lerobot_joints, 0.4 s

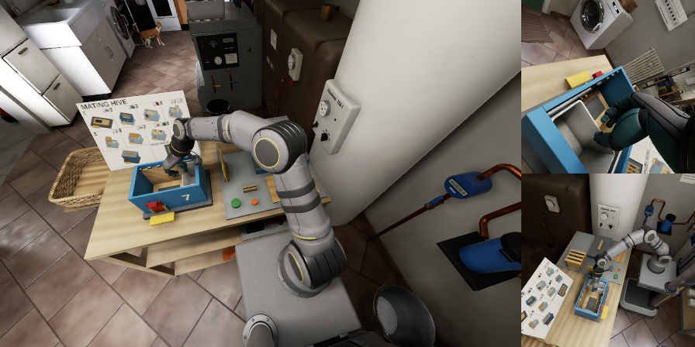R joints -9 39 34 82 6 43 -72, 465 338 146, 17 -8 -98, -12 99 -10, 18, tips 13 24 104, 18 54 105, 4 55 105. Torso joints 533. Base. Camera 10 142 694, 56 -14 -82, -24 -97 0
{"j1.pos": -8.6, "j2.pos": 38.7, "j3.pos": 33.7, "j4.pos": 81.8, "j5.pos": 6.2, "j6.pos": 42.9, "j7.pos": -71.9, "grip.pos": 22, "thumb_x.pos": 13.2, "thumb_y.pos": 24.2, "thumb_z.pos": 104.0, "index_x.pos": 17.6, "index_y.pos": 53.8, "index_z.pos": 105.0, "middle_x.pos": 3.6, "middle_y.pos": 54.7, "middle_z.pos": 104.7, "t1.pos": 532.6, "forward.pos": 0.0, "left.pos": 0.0, "turn_left.pos": 0.0}

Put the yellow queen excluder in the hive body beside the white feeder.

{"j1.pos": 2.8, "j2.pos": 35.2, "j3.pos": 36.2, "j4.pos": 81.0, "j5.pos": 12.1, "j6.pos": 52.0, "j7.pos": -77.3, "grip.pos": 22, "thumb_x.pos": 13.2, "thumb_y.pos": 24.0, "thumb_z.pos": 104.1, "index_x.pos": 17.6, "index_y.pos": 53.9, "index_z.pos": 105.0, "middle_x.pos": 3.5, "middle_y.pos": 54.8, "middle_z.pos": 104.7, "t1.pos": 532.6, "forward.pos": 0.0, "left.pos": 0.0, "turn_left.pos": 0.0}
